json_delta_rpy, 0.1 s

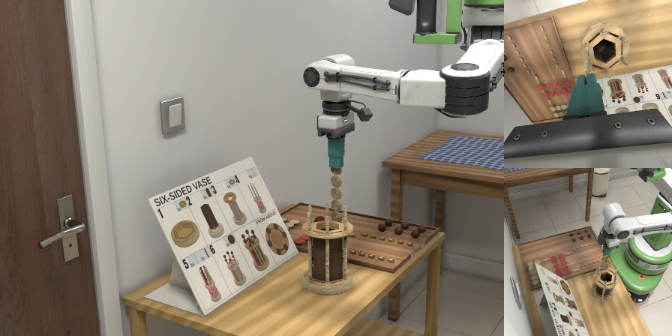R 631 270 309, 0 0 -100, 14 99 0, 3. Base. Camera 29 1780 774, 47 -84 -28, -88 -48 -3

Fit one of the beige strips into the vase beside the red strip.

{"arm": {"position": {"x": 0.0, "y": 0.3, "z": -7.6}}}
